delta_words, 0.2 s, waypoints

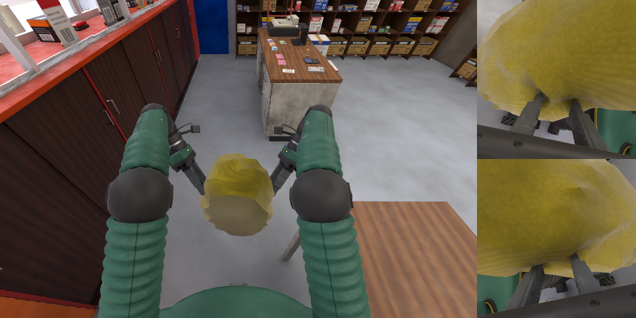R 104 509 338, -49 74 -45, 0 52 85, 41. L -112 509 345, 50 76 -42, 5 -50 -86, 42. Base. Head 0 47. Camera 1497, 0 74 68, 100 0 0

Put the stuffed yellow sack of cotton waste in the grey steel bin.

R left 9 up 2 near 2 cw 1 tipleft 1 close 1 L right 10 up 3 near 3 tipright 2 close 3 B558500500
